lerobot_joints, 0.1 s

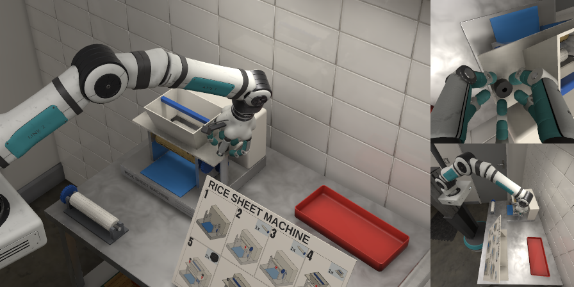R joints 12 58 62 23 71 -51, 720 -47 196, -7 39 -92, 87 47 13, 40, tips 0 -27 146, 26 -6 146, 16 23 147, -17 23 147, -27 -9 147. Torso joints 830. Base. Camera -195 -1189 1438, 47 60 -65, 78 -63 -3
{"j1.pos": 12.1, "j2.pos": 57.5, "j3.pos": 61.9, "j4.pos": 22.7, "j5.pos": 71.1, "j6.pos": -51.2, "grip.pos": 25, "thumb_x.pos": 0.0, "thumb_y.pos": -27.3, "thumb_z.pos": 146.0, "index_x.pos": 26.1, "index_y.pos": -6.1, "index_z.pos": 145.8, "middle_x.pos": 16.0, "middle_y.pos": 23.4, "middle_z.pos": 146.5, "ring_x.pos": -17.1, "ring_y.pos": 22.8, "ring_z.pos": 146.8, "little_x.pos": -27.2, "little_y.pos": -8.5, "little_z.pos": 146.8, "t1.pos": 829.8, "forward.pos": 0.0, "left.pos": 0.0, "turn_left.pos": 0.0}

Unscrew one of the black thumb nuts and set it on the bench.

{"j1.pos": 12.2, "j2.pos": 57.6, "j3.pos": 61.8, "j4.pos": 22.7, "j5.pos": 71.3, "j6.pos": -25.0, "grip.pos": 25, "thumb_x.pos": 0.0, "thumb_y.pos": -27.8, "thumb_z.pos": 146.5, "index_x.pos": 26.4, "index_y.pos": -7.5, "index_z.pos": 146.1, "middle_x.pos": 16.0, "middle_y.pos": 22.9, "middle_z.pos": 146.6, "ring_x.pos": -16.3, "ring_y.pos": 23.0, "ring_z.pos": 147.0, "little_x.pos": -27.8, "little_y.pos": -8.1, "little_z.pos": 146.4, "t1.pos": 829.9, "forward.pos": 0.0, "left.pos": 0.0, "turn_left.pos": 0.0}
